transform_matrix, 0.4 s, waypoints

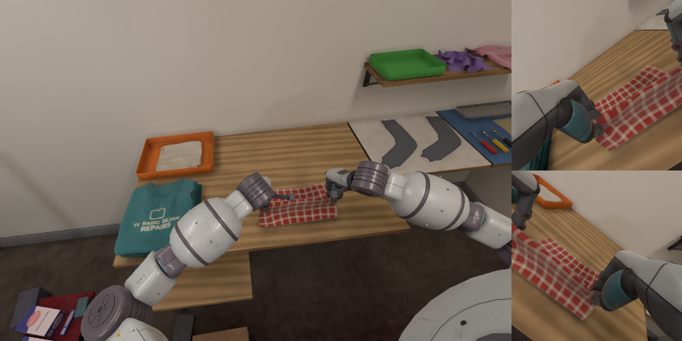R 751 -126 891, 3 -1 -100, 100 8 3, 0, tips 20 50 153, 30 63 155, 5 61 153. L 766 125 890, 2 0 -100, -99 12 -2, 0, tips 22 -46 154, 31 -62 155, 8 -60 155. Base. Camera 180 196 1660, 71 -6 -71, -15 -99 -6
right matrix: -0.076 0.997 0.031 0.751 0.997 0.077 -0.006 -0.126 -0.009 0.030 -1.000 0.891; gripper: 0.000; thumb: 0.020 0.050 0.153; index: 0.030 0.063 0.155; middle: 0.005 0.061 0.153
left matrix: -0.115 -0.993 0.019 0.766 -0.993 0.115 -0.005 0.125 0.003 -0.019 -1.000 0.890; gripper: 0.000; thumb: 0.022 -0.046 0.154; index: 0.031 -0.062 0.155; middle: 0.008 -0.060 0.155
base: 0.000 0.000 0.000

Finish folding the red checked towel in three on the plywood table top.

right matrix: -0.080 0.899 -0.430 0.833 0.997 0.067 -0.046 -0.133 -0.013 -0.432 -0.902 0.864; thumb: 0.027 0.089 0.134; index: 0.028 0.035 0.141; middle: 0.007 0.050 0.147
left matrix: -0.115 -0.891 -0.440 0.842 -0.993 0.103 0.051 0.123 0.000 0.443 -0.897 0.863; thumb: 0.026 -0.086 0.135; index: 0.028 -0.035 0.141; middle: 0.007 -0.048 0.147
